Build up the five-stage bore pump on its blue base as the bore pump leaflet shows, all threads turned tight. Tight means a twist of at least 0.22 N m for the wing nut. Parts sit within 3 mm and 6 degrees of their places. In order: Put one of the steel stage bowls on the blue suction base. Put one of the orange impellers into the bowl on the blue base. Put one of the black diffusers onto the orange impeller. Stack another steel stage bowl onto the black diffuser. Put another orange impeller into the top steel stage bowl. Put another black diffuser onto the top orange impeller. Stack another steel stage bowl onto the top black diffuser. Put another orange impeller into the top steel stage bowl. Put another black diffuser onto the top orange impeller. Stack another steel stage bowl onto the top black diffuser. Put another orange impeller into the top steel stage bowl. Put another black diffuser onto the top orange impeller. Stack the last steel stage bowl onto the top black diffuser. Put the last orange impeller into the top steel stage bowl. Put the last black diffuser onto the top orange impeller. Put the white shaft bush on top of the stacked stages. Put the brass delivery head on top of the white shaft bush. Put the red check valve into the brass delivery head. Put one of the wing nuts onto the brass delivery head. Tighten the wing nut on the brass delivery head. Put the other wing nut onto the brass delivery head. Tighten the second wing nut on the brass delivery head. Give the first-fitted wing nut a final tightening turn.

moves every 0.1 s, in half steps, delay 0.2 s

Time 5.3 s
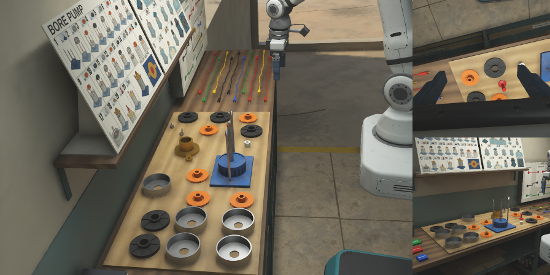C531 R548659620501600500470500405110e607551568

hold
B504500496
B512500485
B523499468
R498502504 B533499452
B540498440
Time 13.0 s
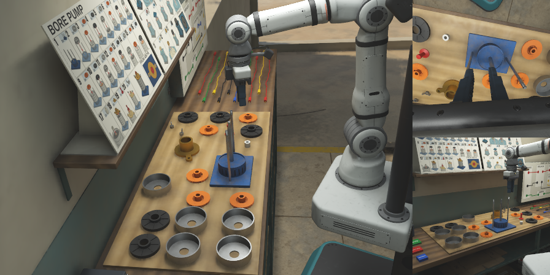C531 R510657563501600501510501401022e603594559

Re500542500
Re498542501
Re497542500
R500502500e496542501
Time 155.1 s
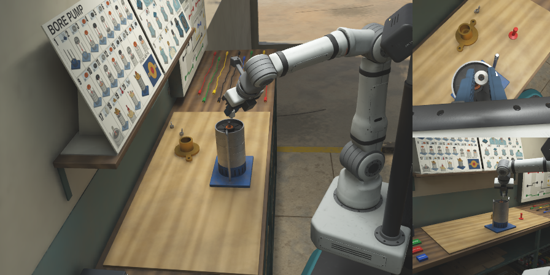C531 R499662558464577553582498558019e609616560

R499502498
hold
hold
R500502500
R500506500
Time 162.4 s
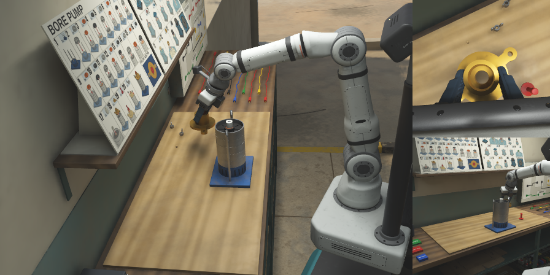C531 R476683598458587526550499586049e589618563

R578414503500512500500
R576414492501512502500
R566420467501512502500
R553430441500512500500
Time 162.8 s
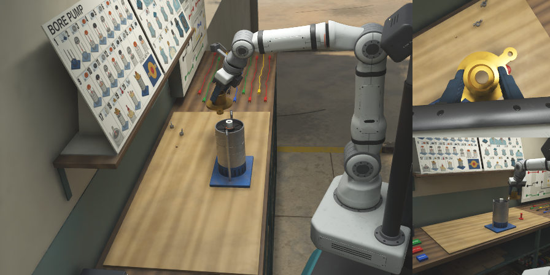C531 R493666599460587529557499582049e605616560

R528452415500512500500
R510472399500512500500
R492488390500510500500
R484498389500508500500
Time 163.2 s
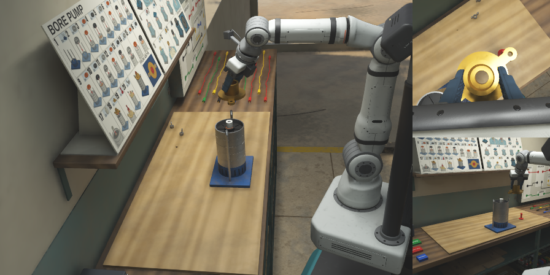C531 R502655589462587532564499577049e616617558

R482504396500506503500
R482508406500506503500
R488514432500504500500
R491518458
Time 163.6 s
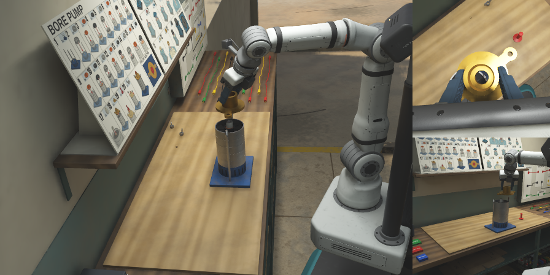C531 R499654564464587535569499573049e612616560

R498512481
hold
hold
hold
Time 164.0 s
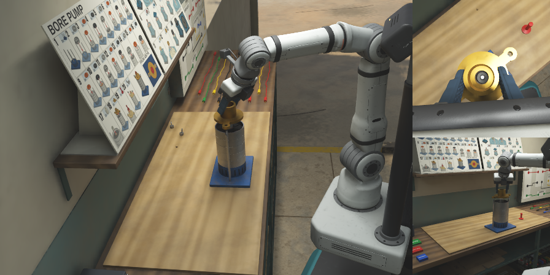C531 R497658556465587535570499572049e608616559

R502498499
R502502499
R502506499498500501500
R502506499
R502506499
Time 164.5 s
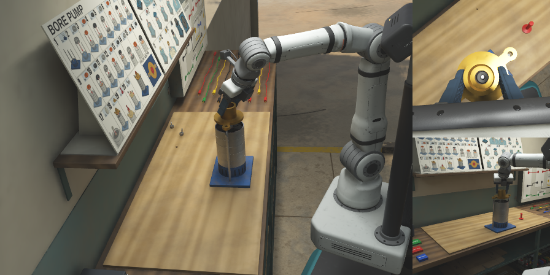C531 R497659556465587535570499572049e608616559

R502506499
R502508499
R502508499
R502506499
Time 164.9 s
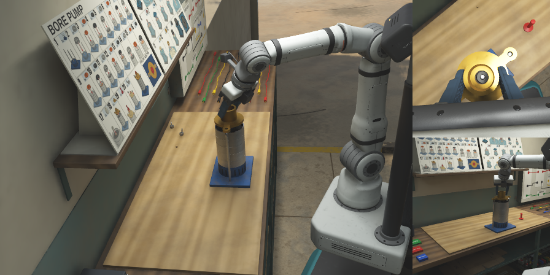C531 R497661556465587535570500572049e608616559

R502506499
R502508499
R502508499
R502506499
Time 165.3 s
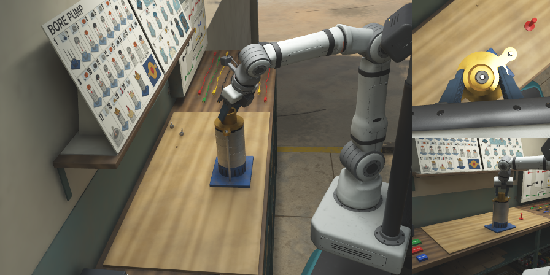C531 R497664556465587535570500572049e608616559

hold
R500496500500500500500
hold
hold
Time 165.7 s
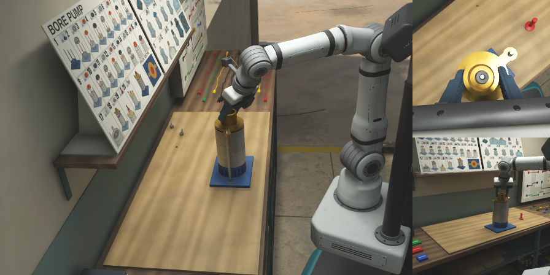C531 R497664556464586535570500572049e609616560

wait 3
R502496499500500500500
R502500499499500498500
R500502497
R502502496
R505502496497502500500
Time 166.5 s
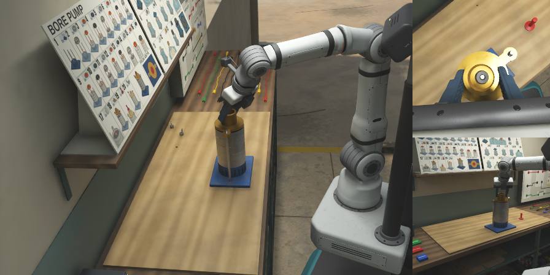C531 R497664556465587535570499572049e608616559

R506502498
R507502499
R504502502
R503502503497500497500
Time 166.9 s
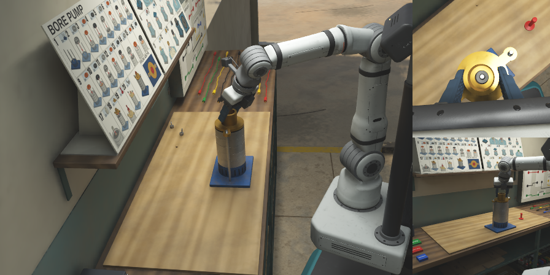C531 R498664556464586535570500571049e609616560

R500502503
R497502503499502498500
R497502500
R497502497498498501500
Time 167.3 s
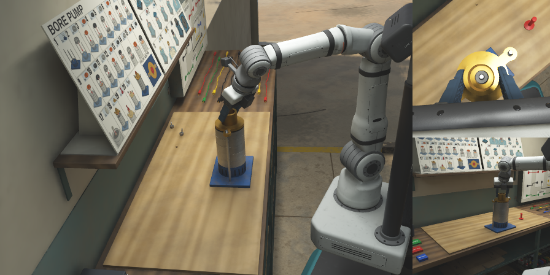C531 R498664556465587535570499571049e609616560

R500504497
R503504500
R503498500500502500500
hold
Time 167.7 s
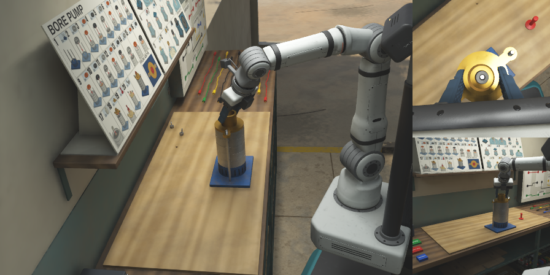C531 R497665556465587534570500572049e608616559

R502498499
hold
R502496499
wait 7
R502496499500500500510
R500500500500500500508
hold
hold
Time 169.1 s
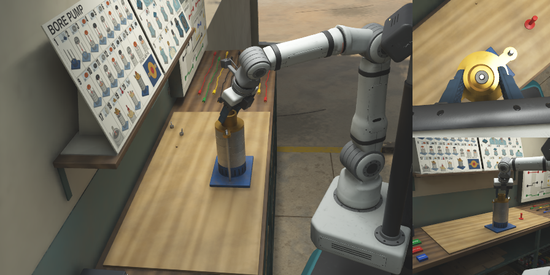C531 R498665556465587535570499571049e608616559

hold
R505490496
R512476490
R516468492
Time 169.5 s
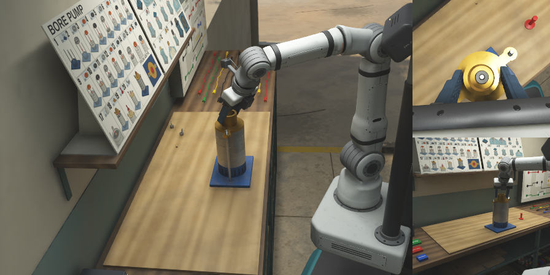C531 R497665556465587535570499571057e608616559

R517468499
R520472518
R526472541
R531474565501500502500
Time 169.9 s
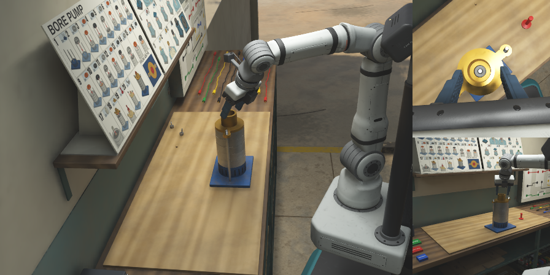C531 R500660555465587535570499571057e610616560

R533478584503500503473
R530490597504500505500
R526508603505500506500
R513530601507500505500
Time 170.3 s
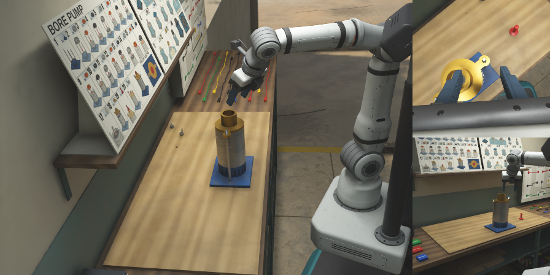C531 R506654567464586535570500571056e619617561

R502548594507500505500
R489566584507500505500
R483576576508500506500
R478584570508500506500
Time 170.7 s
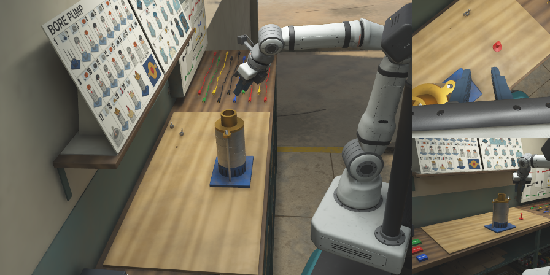C531 R510660588461584538570500572030e625618558

R475586564507498505500
R474588560507498505500
R473590558507500505500
R475588554505500503500
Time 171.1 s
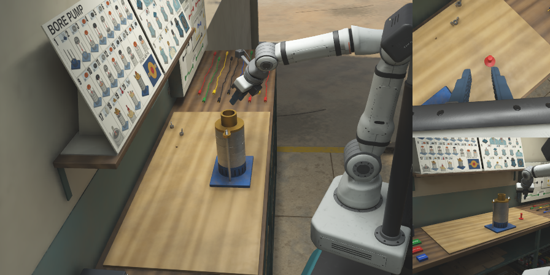C531 R506676603457580542569499572030e620617556

R477584547503500503500
R481570534503500503500
R487552521
R492532509
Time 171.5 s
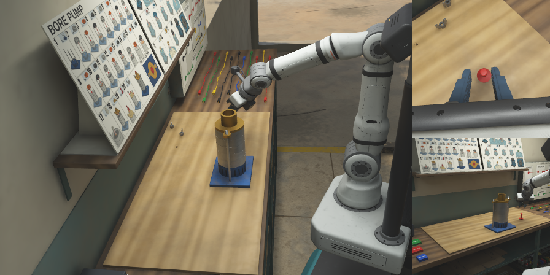C531 R501694615455578544569499572030e609616559

hold
hold
R500498500
hold
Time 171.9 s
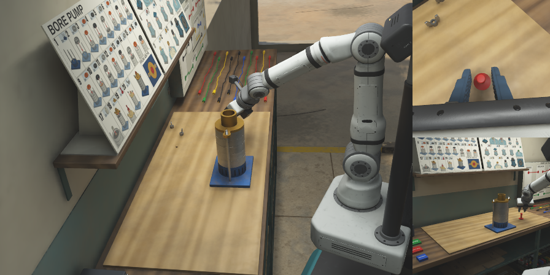C531 R499702618455577545569499572030e604616561

hold
hold
R498500501
hold
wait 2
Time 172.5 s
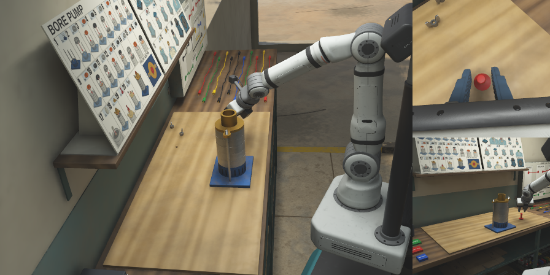C531 R498702618455577545569499572030e604616561

R500510500
R497522500
R497526500501498502500
R497522500
R500512500500500500500
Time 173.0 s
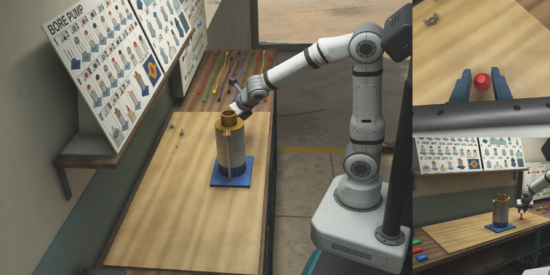C531 R498705618455577545569499572030e602616561

hold
hold
R502500499500500500469
hold
hold
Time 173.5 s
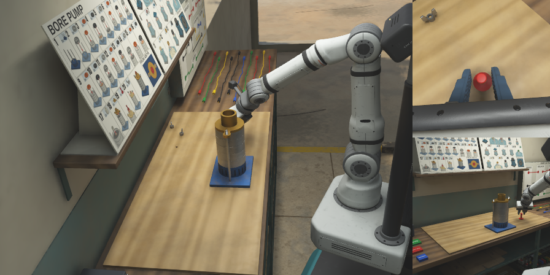C531 R498707618454577545569499573030e601616562

hold
hold
hold
R500496500
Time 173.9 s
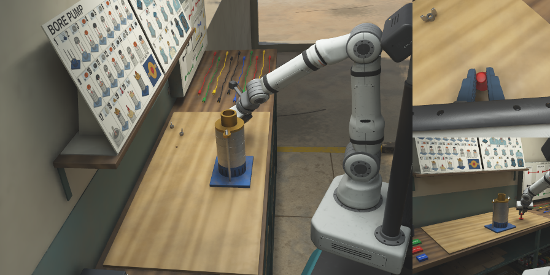C531 R498707618454577545569499573014e601616562

R500480500
R500458500
R500434497
R500414490
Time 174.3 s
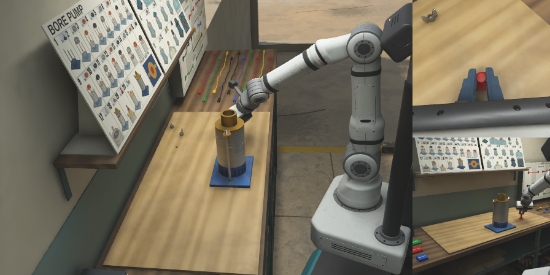C531 R498706618454577545569499573013e602616561

R501402479
R500400466
R500402453
R503408443
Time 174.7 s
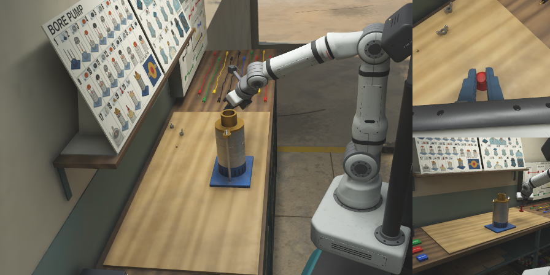C531 R498689616454577545569499572013e609616559

R504416432
R502424423
R501432416
R503438412500502500500
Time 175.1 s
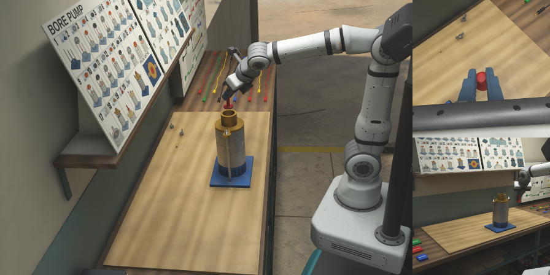C531 R499669604454577545569499572013e616617557

R503442409
R501444406
R499448405
R497456402
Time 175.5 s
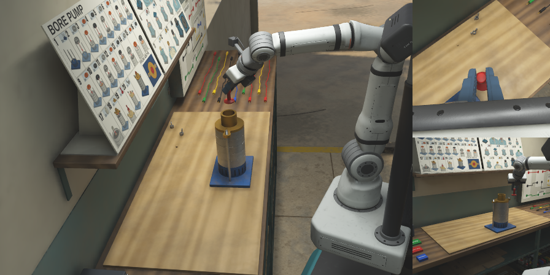C531 R499656586455576546570499572013e619617559

R492472405
R490490412
R490510438
R495522465
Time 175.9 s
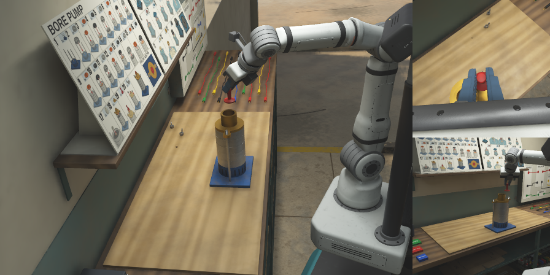C531 R499646565454576546570499572013e615616561

R497518487
hold
hold
hold
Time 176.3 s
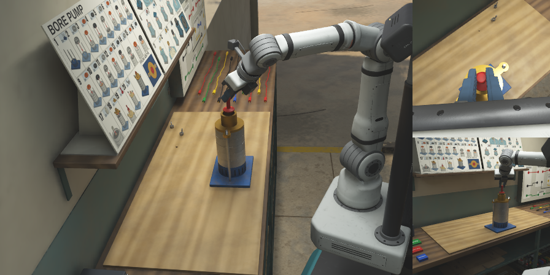C531 R497649556454576546570499572013e611616561

R498502501
R498508501
R498512501
R498510501
R500510500
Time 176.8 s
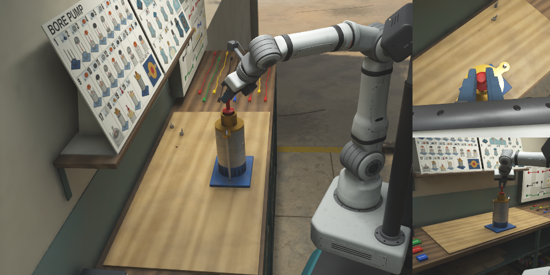C531 R497650556455576546570499572013e611616561

R500510500
R500512500499500498500
R498516501
R498518501
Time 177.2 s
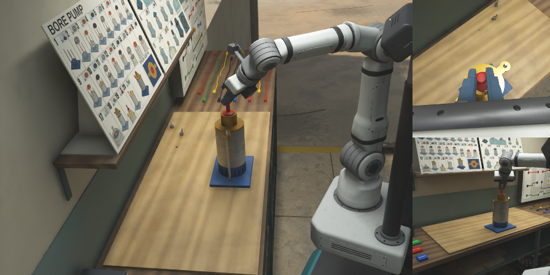C531 R497652556454576546570499572013e612616561

R498520501
R498520501
R498520501
R498522501
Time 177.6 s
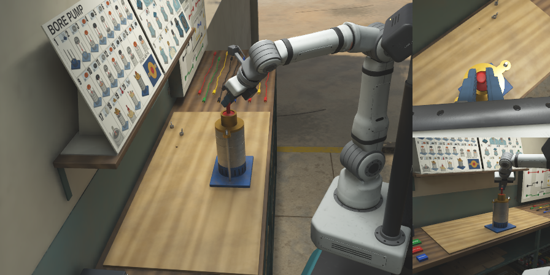C531 R497653556454576545570499572013e612616561

R498522501
R497522503
R497520503497500497500
R497522503
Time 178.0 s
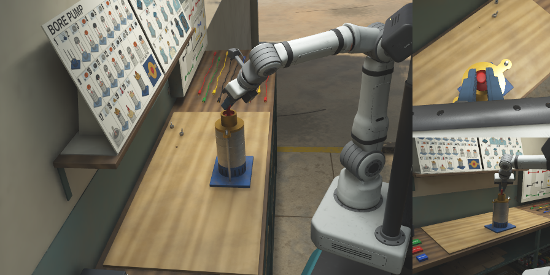C531 R497655556454576545570499572013e612616561

R497522503
R497520503499500496500
R497520503
hold
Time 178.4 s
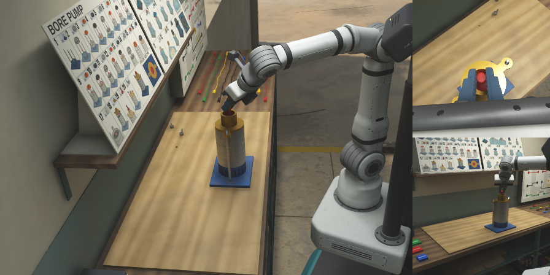C531 R497657557454577545570500572014e612616561

hold
R498502501500500500500
hold
hold
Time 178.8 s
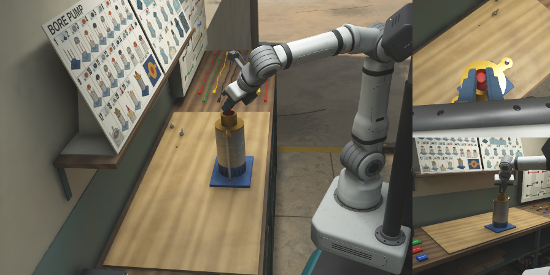C531 R497657556454577545570500572013e612616561

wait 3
R499502498502502499500
R499502498503502497510
R499502498502502499509
hold
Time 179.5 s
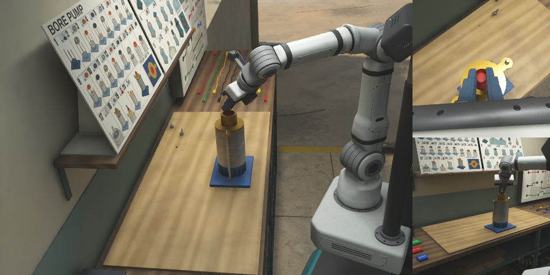C531 R497657556455577545570499572013e612616561

R500500500500500500500
R502496499
R506486492
R511476488
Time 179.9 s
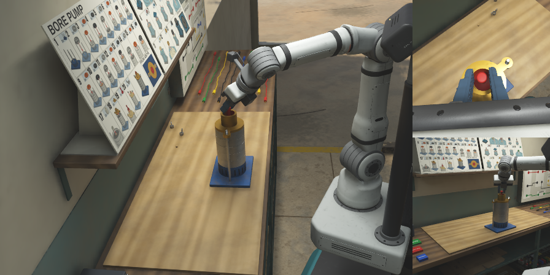C531 R497657556455577546570498571022e611616561

R505478496499500498500
R490490510
R475504526497502497500
R462514536495504497500
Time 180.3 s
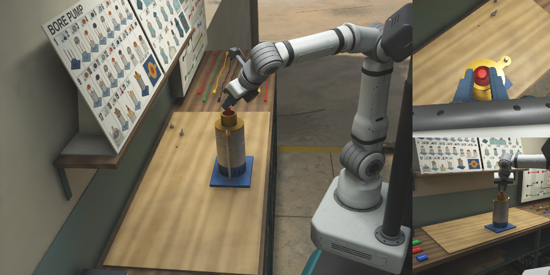C531 R498654555455577546570498571022e611616561

R456524544495506497500
R453532549497506497505
R452534552497506497500
R454536554499508498500
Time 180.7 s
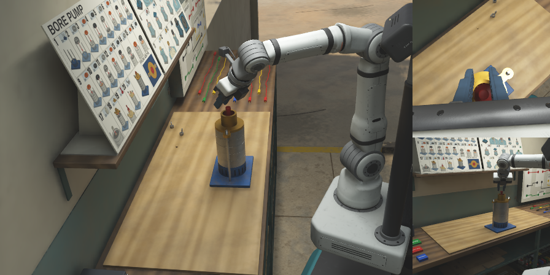C531 R493656561458579544571498570022e606616559

R458540553499510498500
R462542552500510500500
R468546552500512500500
R472550551500516500500
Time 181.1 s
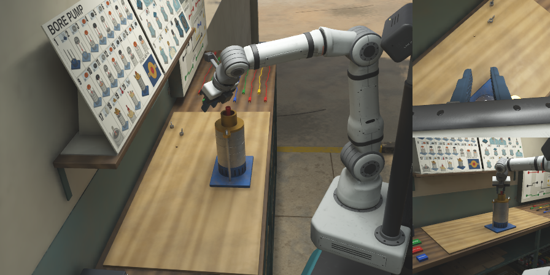C531 R482664573463581545576498565027e596617558

R475552552500520500500
R476554553501524502500
R478554552501526502500
R481552549500526500500
